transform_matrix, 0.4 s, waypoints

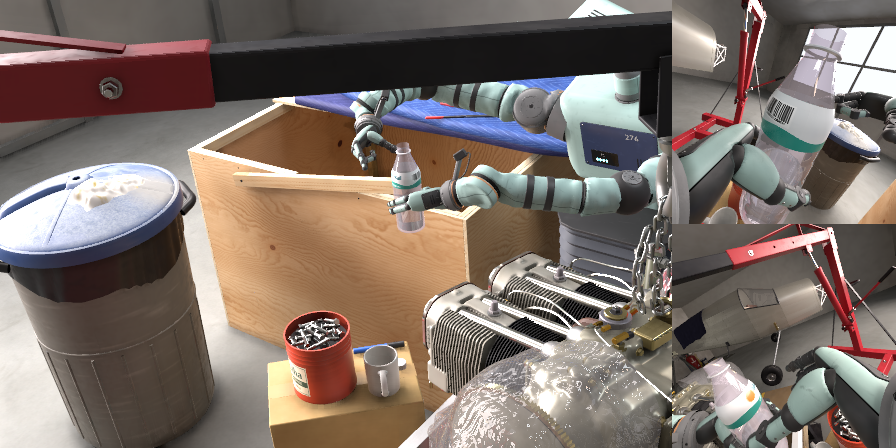R 600 -341 1094, 23 91 -34, 97 -24 0, 60, tips 13 -11 103, 13 87 104, 5 36 63. L 612 -274 1013, -32 -84 -44, -93 36 0, 50, tips 12 -8 106, 17 -73 107, 3 -69 106. Camera 1861 781 1873, -61 -63 -48, -66 74 -13
right matrix: 0.079 0.971 0.227 0.600 0.328 -0.240 0.914 -0.341 0.941 0.002 -0.338 1.094; gripper: 0.060; thumb: 0.013 -0.011 0.103; index: 0.013 0.087 0.104; middle: 0.005 0.036 0.063
left matrix: -0.159 -0.933 -0.323 0.612 -0.407 0.360 -0.840 -0.274 0.900 -0.002 -0.437 1.013; gripper: 0.050; thumb: 0.012 -0.008 0.106; index: 0.017 -0.073 0.107; middle: 0.003 -0.069 0.106

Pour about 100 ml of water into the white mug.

right gripper: 0.072; index: 0.017 0.089 0.104; middle: 0.003 0.067 0.101
left matrix: -0.160 -0.933 -0.323 0.612 -0.408 0.360 -0.839 -0.274 0.899 -0.003 -0.438 1.013; gripper: 0.035; thumb: 0.014 -0.027 0.105; index: 0.017 -0.065 0.108; middle: 0.003 -0.058 0.104
